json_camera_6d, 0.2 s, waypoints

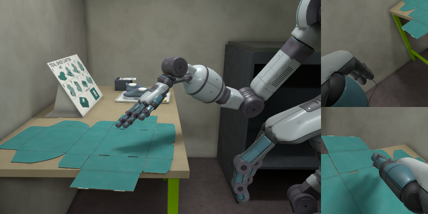R -32 74 1032, 1 98 20, -86 11 -49, 34, tips 72 128 92, 37 175 123, 6 190 126. L 200 127 421, -1 96 29, 100 3 -7, 119, tips 21 13 152, 30 -130 154, 6 -130 154. Base. Camera 1217, 1 -96 -29
{"right": {"position": [-0.032, 0.074, 1.032], "rotation": [0.503, 0.167, -0.848, -0.864, 0.106, -0.492], "gripper": 0.034, "thumb": [0.072, 0.128, 0.092], "index": [0.037, 0.175, 0.123], "middle": [0.006, 0.190, 0.126]}, "left": {"position": [0.200, 0.127, 0.421], "rotation": [0.081, -0.290, 0.954, 0.997, 0.033, -0.075], "gripper": 0.119, "thumb": [0.021, 0.013, 0.152], "index": [0.030, -0.130, 0.154], "middle": [0.006, -0.130, 0.154]}, "base": [0.000, 0.000, 0.000]}

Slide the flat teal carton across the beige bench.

{"right": {"position": [-0.049, 0.069, 1.072], "rotation": [0.597, 0.158, -0.786, -0.798, 0.022, -0.602], "gripper": 0.032, "thumb": [0.073, 0.128, 0.092], "index": [0.037, 0.175, 0.122], "middle": [0.006, 0.189, 0.127]}, "left": {"position": [0.201, 0.127, 0.421], "rotation": [0.082, -0.289, 0.954, 0.997, 0.032, -0.076], "gripper": 0.119, "thumb": [0.021, 0.013, 0.152], "index": [0.030, -0.130, 0.154], "middle": [0.006, -0.130, 0.154]}, "base": [0.000, 0.000, 0.000]}
